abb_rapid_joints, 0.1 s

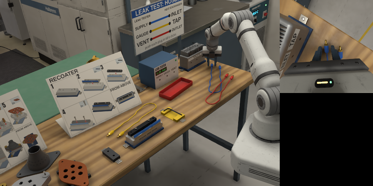R joints 48 51 73 -7 46 28, 521 -534 21, 6 -20 -98, -94 -33 1, 30. Torso joints 521. Base. Camera -93 1152 920, 49 -70 -52, -85 -53 -9
MoveAbsJ [47.6,50.9,72.8,-7.1,45.6,27.7], vmax, fine, tool0;
g_MoveTo 30.5;
Set_torso [521.0];
Set_base [0.0,0.0,0.0];

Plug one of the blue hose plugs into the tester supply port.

MoveAbsJ [47.6,51.5,73.0,-7.2,44.7,27.8], vmax, fine, tool0;
Set_base [-0.1,0.0,0.0];
